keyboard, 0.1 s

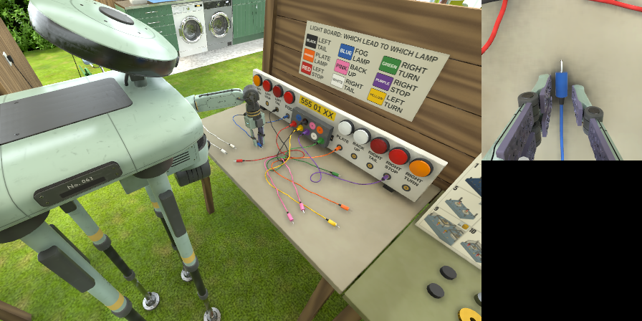R 80 718 915, 17 98 -12, -85 9 -51, 24. Base. Camera 1559, -1 68 73, 100 1 0

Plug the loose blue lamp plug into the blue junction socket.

> x24
